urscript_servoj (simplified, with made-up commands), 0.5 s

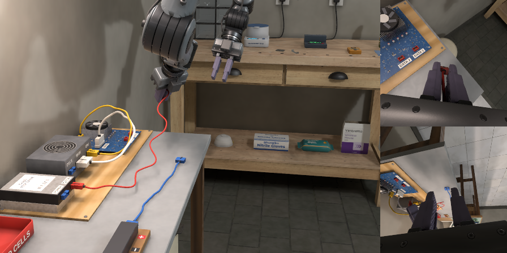R joints 23 81 -104 123 2 -8 5, 145 -238 184, 16 56 -81, -99 5 -16, 27. L joints 17 24 -86 100 10 -46 -140, 295 -81 149, 42 -48 -77, -69 -72 7, 14. Torso joints 702. Base. Camera -165 1339 562, 24 -92 -33, -97 -25 0
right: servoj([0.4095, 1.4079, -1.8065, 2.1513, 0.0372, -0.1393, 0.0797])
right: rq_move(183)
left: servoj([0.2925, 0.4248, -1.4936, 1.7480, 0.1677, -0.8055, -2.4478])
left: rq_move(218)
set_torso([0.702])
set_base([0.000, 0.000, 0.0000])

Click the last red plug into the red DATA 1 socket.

right: servoj([0.4082, 1.4129, -1.8070, 2.1522, 0.0377, -0.1353, 0.0784])
left: servoj([0.2497, 0.1665, -1.3582, 1.5511, 0.3372, -1.2114, -2.2504])
left: rq_move(254)
set_base([0.000, 0.000, -0.0001])
